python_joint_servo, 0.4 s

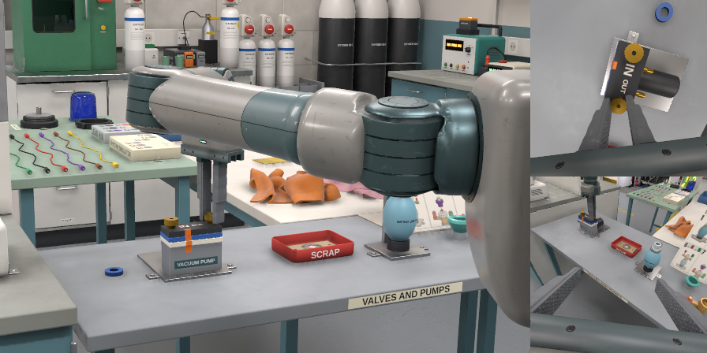R joints 46 28 -19 137 -111 91 15, 535 -60 275, 44 74 -51, 85 -53 -3, 128. L joints 95 55 -98 71 -86 87 155, 679 512 113, 0 0 -100, 66 75 0, 25. Torso joints 655. Base. Camera -1016 413 568, 98 0 -22, 0 -100 2
right.servo_j([0.804, 0.481, -0.329, 2.395, -1.936, 1.586, 0.267])
right.gripper.move(0.128)
left.servo_j([1.659, 0.959, -1.714, 1.242, -1.502, 1.517, 2.697])
left.gripper.move(0.025)
torso.move(0.655)
base.move(0.000, 0.000, 0.000)

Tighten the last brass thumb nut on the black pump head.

right.servo_j([0.812, 0.480, -0.328, 2.393, -1.931, 1.590, 0.272])
left.servo_j([1.662, 0.958, -1.712, 1.238, -1.501, 1.523, 1.791])
left.gripper.move(0.000)
torso.move(0.652)
